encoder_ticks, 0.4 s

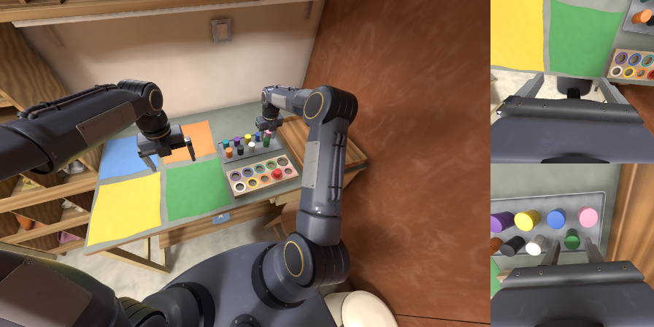R joints 12 48 1 65 -23 65 -2, 589 -337 59, 0 0 -100, -1 -100 0, 48. L joints -33 26 -6 89 -16 75 33, 441 67 229, 0 0 -100, 0 -100 0, 110. Torso joints 468. Base. Camera 43 -26 674, 57 -21 -80, -34 -94 0
2184,2590,2062,2789,1791,2788,2031,48,1671,2344,1977,3059,1871,2904,2419,110,468,0,0,2048

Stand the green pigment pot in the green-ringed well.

2189,2605,2059,2797,1789,2763,2032,48,1671,2344,1977,3060,1871,2904,2419,110,468,0,0,2048
